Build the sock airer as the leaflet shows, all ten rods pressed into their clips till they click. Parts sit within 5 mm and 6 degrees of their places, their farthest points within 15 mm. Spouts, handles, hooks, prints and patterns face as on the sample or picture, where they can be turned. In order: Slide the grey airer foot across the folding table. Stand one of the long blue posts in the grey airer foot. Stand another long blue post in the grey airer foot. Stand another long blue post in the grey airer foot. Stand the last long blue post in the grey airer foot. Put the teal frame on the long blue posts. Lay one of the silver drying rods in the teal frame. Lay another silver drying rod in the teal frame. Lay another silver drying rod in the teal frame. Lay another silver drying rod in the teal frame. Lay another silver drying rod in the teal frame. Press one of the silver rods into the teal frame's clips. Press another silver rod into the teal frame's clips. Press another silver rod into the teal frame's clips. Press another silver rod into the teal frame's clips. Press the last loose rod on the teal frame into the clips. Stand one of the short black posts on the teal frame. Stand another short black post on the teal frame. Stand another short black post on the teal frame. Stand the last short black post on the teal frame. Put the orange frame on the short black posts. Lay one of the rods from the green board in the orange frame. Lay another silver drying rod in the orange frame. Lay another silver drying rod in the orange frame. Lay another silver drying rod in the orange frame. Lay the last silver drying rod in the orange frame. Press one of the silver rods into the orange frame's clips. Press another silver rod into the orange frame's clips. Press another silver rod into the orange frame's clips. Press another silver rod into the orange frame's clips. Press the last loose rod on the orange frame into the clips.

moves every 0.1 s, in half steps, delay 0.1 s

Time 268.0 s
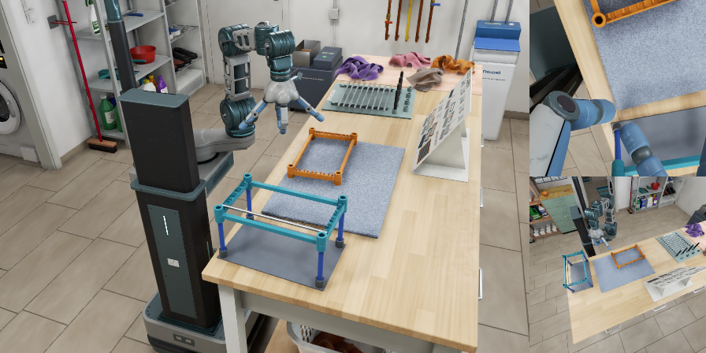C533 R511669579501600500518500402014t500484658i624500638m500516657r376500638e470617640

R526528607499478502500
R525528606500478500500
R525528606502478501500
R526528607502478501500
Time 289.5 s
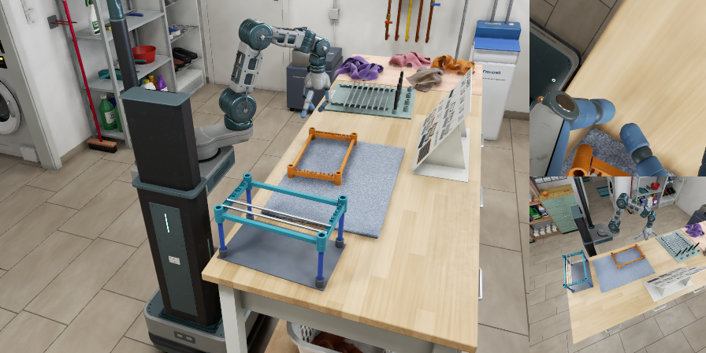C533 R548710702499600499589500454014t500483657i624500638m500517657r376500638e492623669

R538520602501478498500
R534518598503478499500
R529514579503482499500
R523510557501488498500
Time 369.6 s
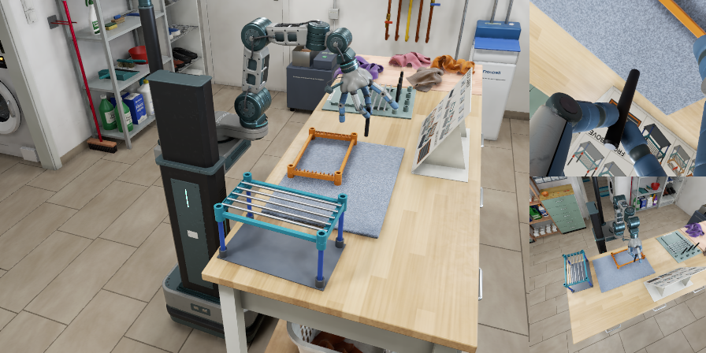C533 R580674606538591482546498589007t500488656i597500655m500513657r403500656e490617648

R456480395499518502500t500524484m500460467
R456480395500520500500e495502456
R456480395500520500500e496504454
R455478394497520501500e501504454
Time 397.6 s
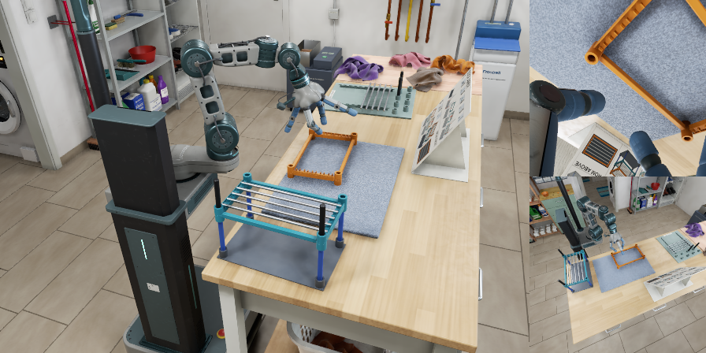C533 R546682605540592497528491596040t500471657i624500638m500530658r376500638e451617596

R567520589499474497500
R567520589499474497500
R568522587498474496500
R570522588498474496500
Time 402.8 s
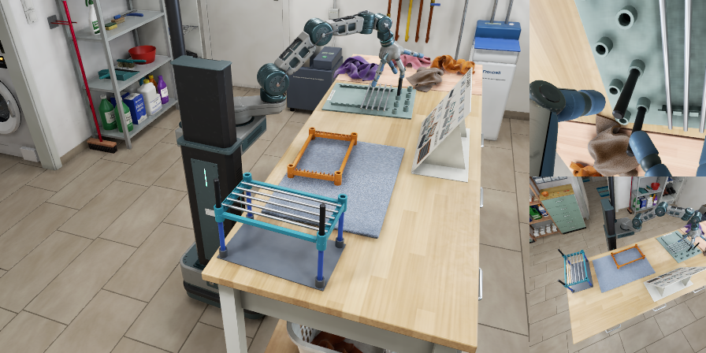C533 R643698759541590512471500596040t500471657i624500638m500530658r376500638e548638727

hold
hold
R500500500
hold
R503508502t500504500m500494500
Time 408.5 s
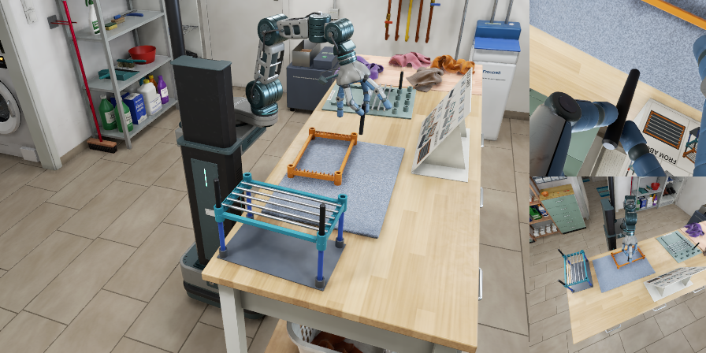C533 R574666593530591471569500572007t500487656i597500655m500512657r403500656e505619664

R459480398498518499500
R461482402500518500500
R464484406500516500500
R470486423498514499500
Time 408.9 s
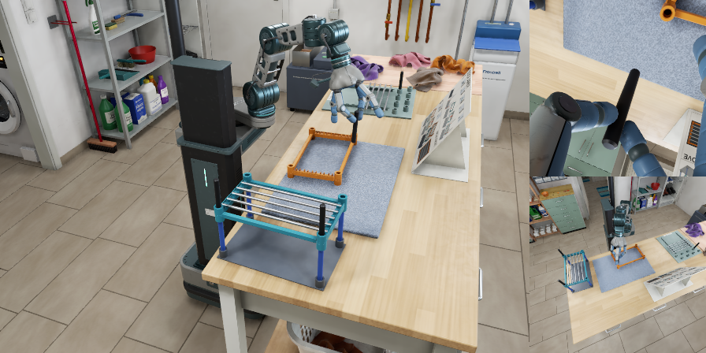C533 R565662573526591468578500563007t500487656i597500655m500512657r403500656e507624649

R478490446498510499500
R488494472
R497498489
hold
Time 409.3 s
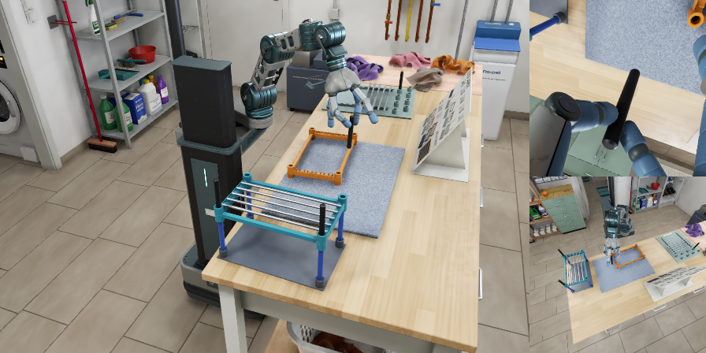C533 R561661565525591466581500559007t500487656i597500655m500512657r403500656e507627643

hold
hold
B497500500
Rm500460466 B489500502
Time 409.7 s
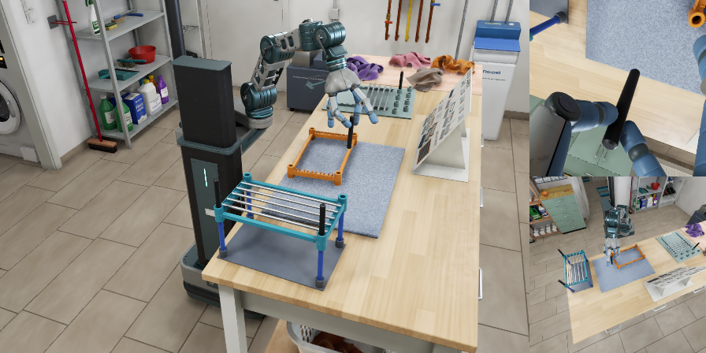C533 R561660565525591466581500559007t500487656i597500655m500512657r403500656e507627642

B476500504
B464500506
B454500508
R500500500501500498500 B446499510
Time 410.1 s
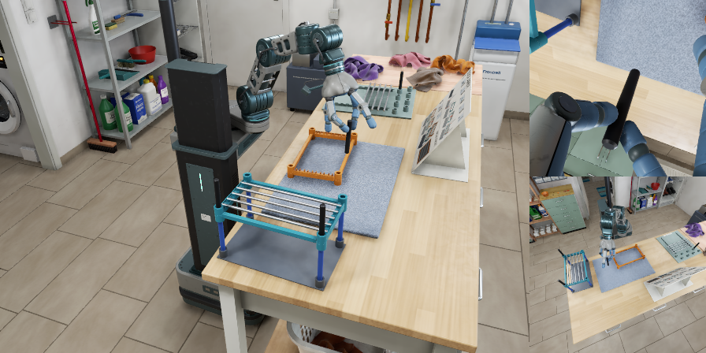C533 R557661553525591466580500560007t500487656i597500655m500512657r403500656e502627630

B440499511
B437499510
B437499509
B439499510
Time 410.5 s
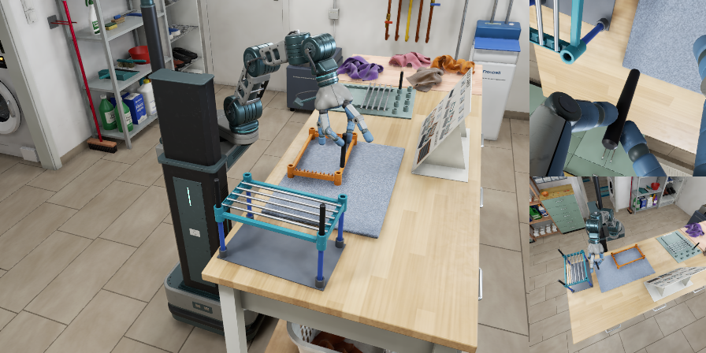C533 R551661532527591467578500563007t500487656i597500655m500512657r403500656e492627607

B443500509
B450500507
B460500507
B471500506
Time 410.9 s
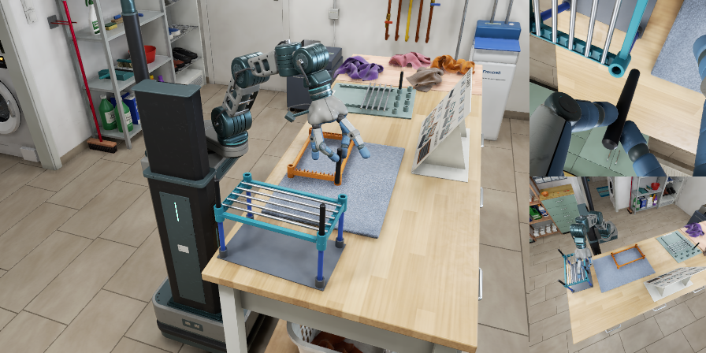C533 R546661514528591468576499565007t500487656i597500655m500512657r403500656e485627587

B483500503
hold
hold
hold
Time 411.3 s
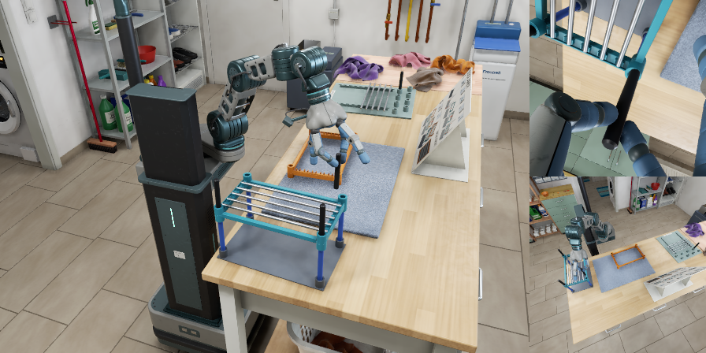C533 R545660511528591468576500565007t500487656i597500655m500512657r403500656e484627584

hold
hold
hold
R508506493501500498500
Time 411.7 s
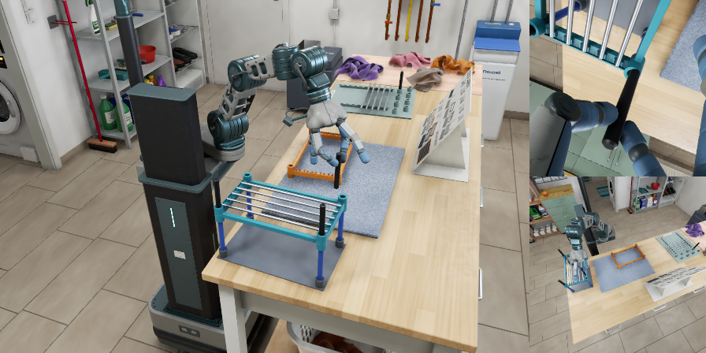C533 R545660511528591468576500565007t500487656i597500655m500512657r403500656e484627584

R517512487
R519520483502500497500
R518524489502498497500
R507526492
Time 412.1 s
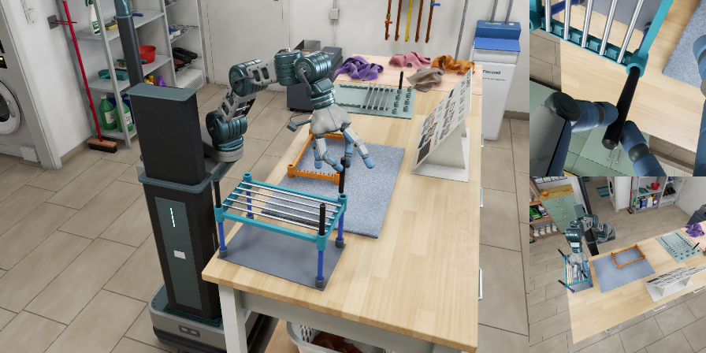C533 R549664508530590469576497565007t500487656i597500655m500512657r403500656e485630579

R501530498
R501530503
R499534502
R499538497
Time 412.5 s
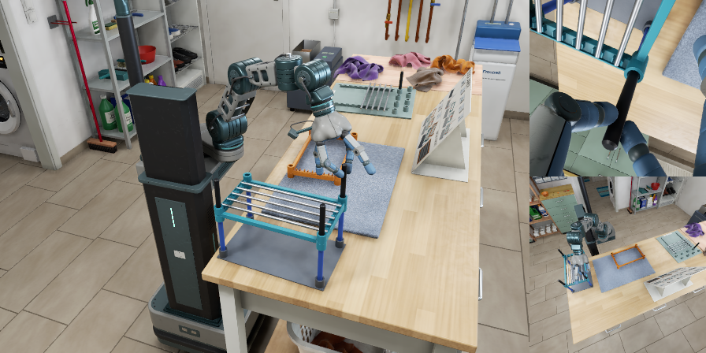C533 R549669508531590469575497566007t500487656i597500655m500512657r403500656e484628582

R501538498
R501534498
R501530498
Rt500526482m500461468
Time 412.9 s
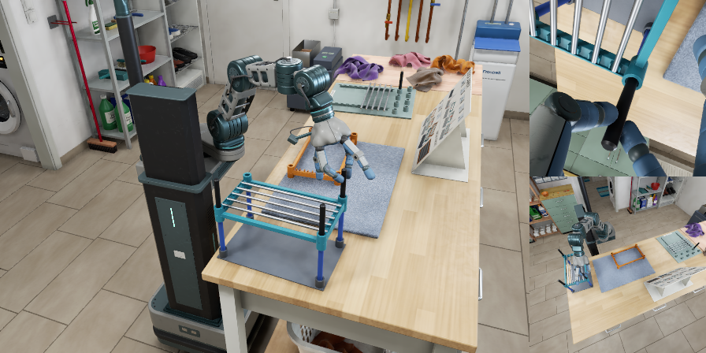C533 R549671508531589468575497566006t500487656i597500655m500512657r403500656e484627583

R501528498
R501516498
R501504498
R501502498
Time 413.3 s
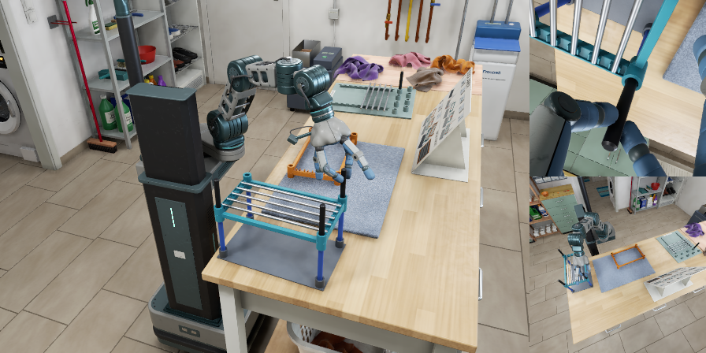C533 R549671508531590469575497566007t500487655i597500655m500512657r403500656e484628583

hold
R500502500
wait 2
R500500500t500514492m500478486
R500498500t500499500m500499500
R500496500t500498500m500502500
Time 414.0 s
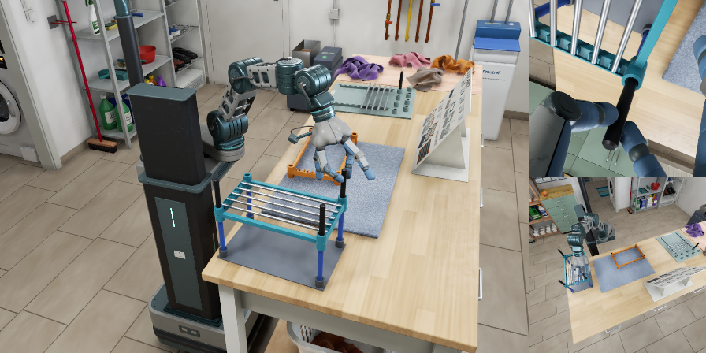C533 R549671508530590469575497566008t500487656i597500655m500513657r403500656e485628582

R499492502t500496500m500504500
R491476508t500490500i508500496m500512499r492500496
R482462520t500484501i514500492m500516500r483500490
R480458530500498500500t500490501i519500488m500512500r482500489
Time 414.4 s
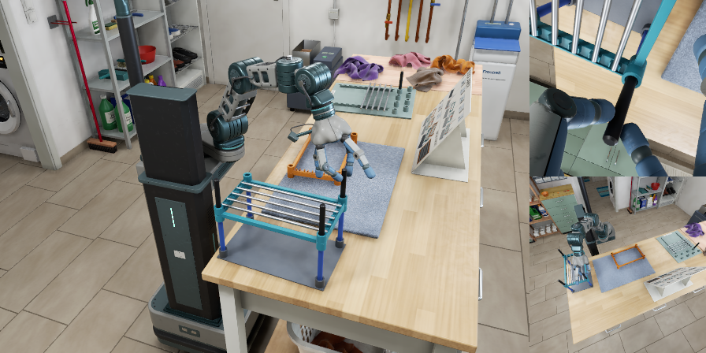C533 R548668509530590469575497566024t500478656i601500654m500521657r399500654e483627583

R488464541499494502500i516500489m500506500r483500489
R501480563499490502500i512500491r488500491
R515496587499486502500i508500494r492500494
R525508602502482501500i504500497
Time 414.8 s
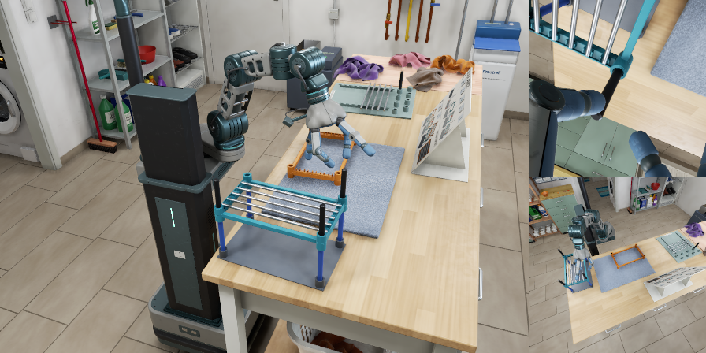C533 R547662520531590470572498569040t500471657i620500641m500530657r379500641e480622593

R532516606502482501500i503500498r498500498e484480565
R534520607500482500500e485482563
R533520611499482502500i501500499r499500499e487486559
R533520611499480502500e490490554
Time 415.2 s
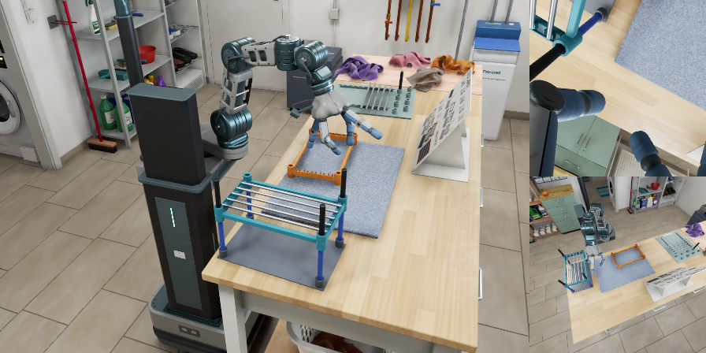C533 R554665542535590474562498578040t500471657i624500638m500530657r377500639e477618607

R533522608502480501500
R533520608502480501500
R534520609502480501500
R534520609502480501500
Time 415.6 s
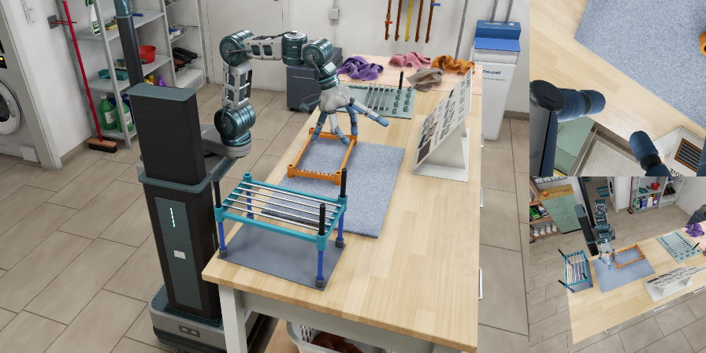C533 R562670565538590480550498586040t500471657i624500638m500530657r376500638e476617617

R535520608501482498500
R534520607501482498500
R534520609502480501500
R534520609502480501500
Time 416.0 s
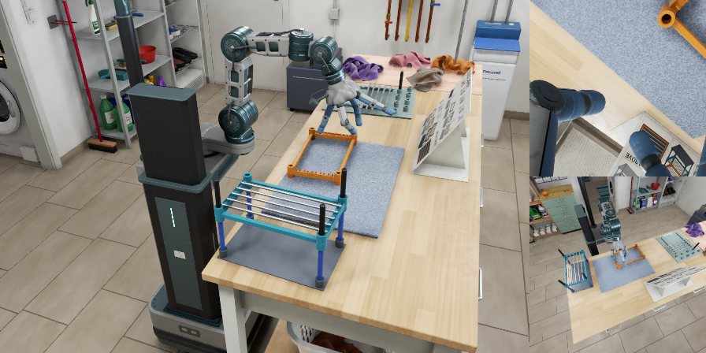C533 R570674588540590486538498592040t500471657i624500638m500530657r376500638e477616625

R534520609502480501500
R533520608501480498500
R534520607501482498500
R534520607503482499500
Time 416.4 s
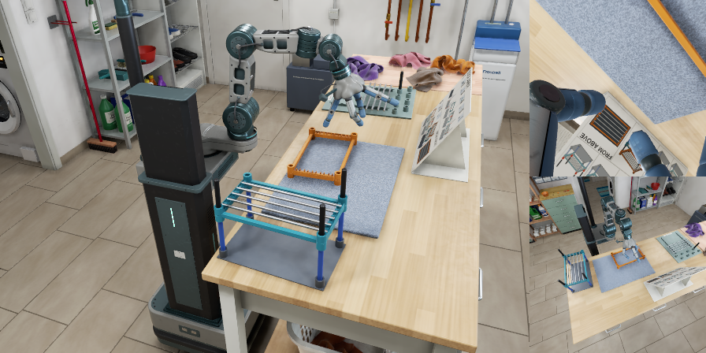C533 R578678610542590492524497597040t500471657i624500638m500530657r376500638e481617631

R534520609502480501500
R534520609500480500500
R534520609500480500500e534506526
R533520608501482498500
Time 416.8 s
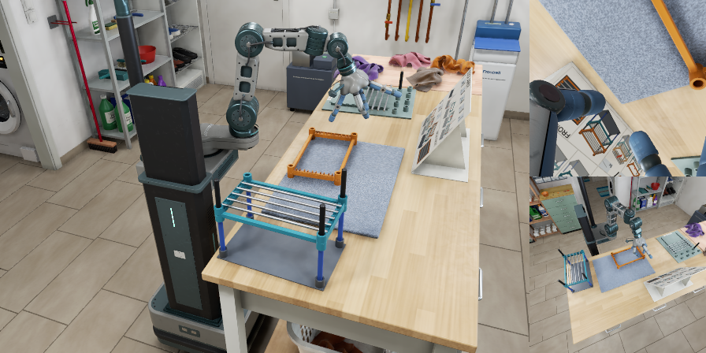C533 R586683634542591498511497599040t500471657i624500638m500530657r376500638e488618637

R534520607501482498500
R534520609500480500500
R534520609500480500500
R534520607500480500500
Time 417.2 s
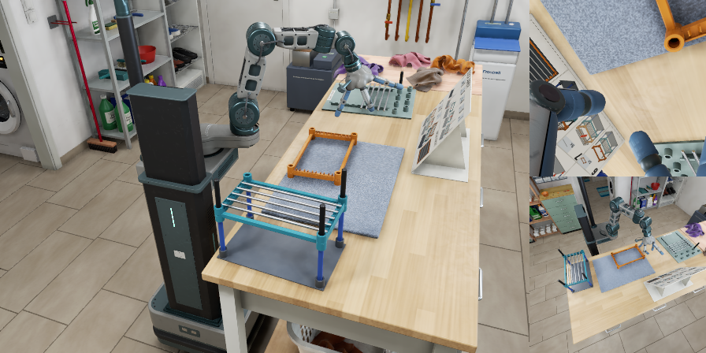C533 R594687656542591504497497600040t500471657i624500638m500530657r376500638e497620645

R534520607499482497500
R534520609499482497500
R534520609498482499500
R534520607498480499500
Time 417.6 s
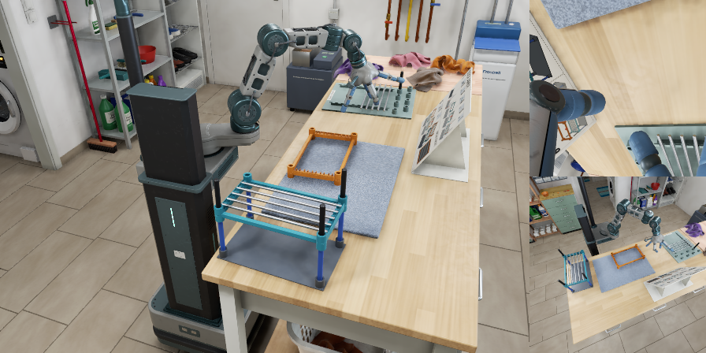C533 R602691679541591509483498599040t500471657i624500638m500530657r376500638e507626656

R534520607499480497500
R535518605499482497500
R532518601499484497500
R526516584498486499500
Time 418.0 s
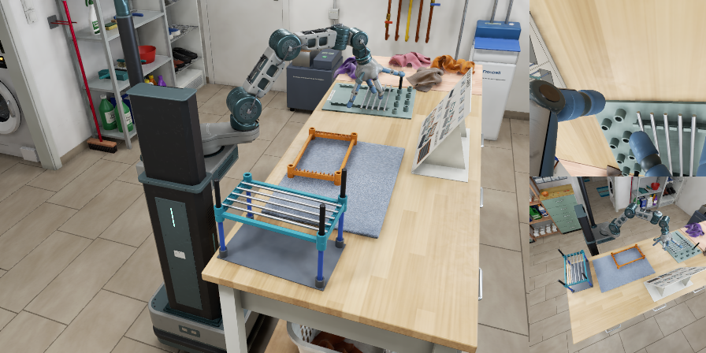C533 R610695701540591513470499595040t500471657i624500638m500530657r376500638e517636668

R518510561499490497500
R510504531
R504500509501498498500
hold
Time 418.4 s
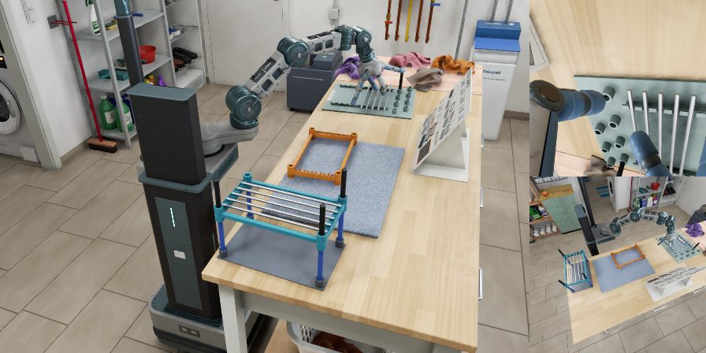C533 R613697712540591515464500593040t500471657i624500638m500530657r376500638e521642674

R501500498
hold
B503500500
B510500499
